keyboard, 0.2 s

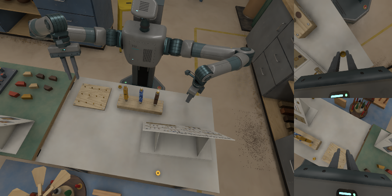R -339 666 520, 8 92 -38, -98 0 -20, 25. L 339 866 531, 0 100 0, 60 0 80, 24. Base. Camera 1756, 6 85 52, 100 -7 0

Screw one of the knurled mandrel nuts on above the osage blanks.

L> a41 r22 w5 q2 x24
